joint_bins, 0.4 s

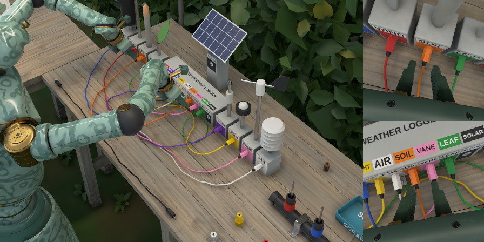R joints 116 25 -109 83 -123 73 -140, 682 -130 912, 48 2 -88, 6 -100 1, 27. L joints 124 36 -118 97 -124 74 -125, 640 212 913, 46 8 -88, 18 -98 0, 27. Torso joints 219. Base. Camera 17 -1444 2279, 32 63 -71, 88 -48 -3

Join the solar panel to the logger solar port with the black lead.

145 160 116 177 106 156 183 63 143 128 120 166 108 170 193 63 128 128 128 128
